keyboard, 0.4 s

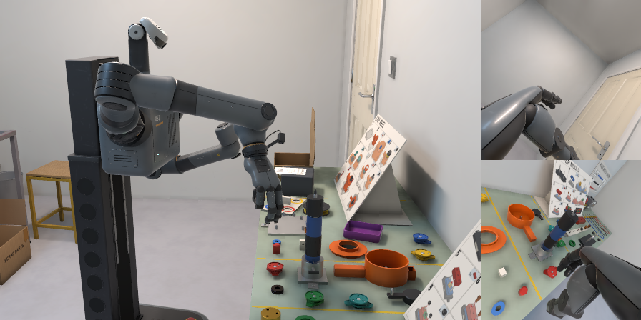R 64 447 1117, -6 99 12, 33 13 -93, 55, tips 16 11 124, 27 83 125, 6 83 124, -13 40 66. L 65 335 1920, 86 -3 50, 49 31 -82, 96, tips 17 13 122, 29 -106 123, 6 -107 125, -18 -107 121. Base. Camera 582, 0 27 96, 100 0 0

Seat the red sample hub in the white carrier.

R> d4 f42 s65 k4 q24 l3
